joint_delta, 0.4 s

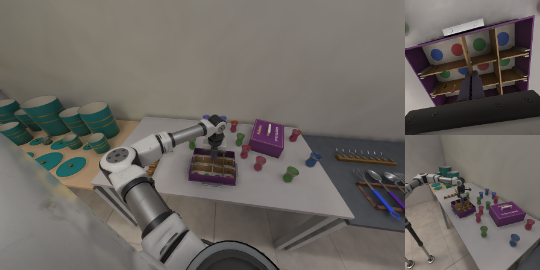R joints -80 91 93 108 90 87 -49, 670 212 72, -1 0 -100, 37 -93 0, 2. Torso joints 630. Base. Camera 244 41 630, 66 37 -65, 49 -87 0

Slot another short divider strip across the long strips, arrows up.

R502482526497526480500498 B500500500
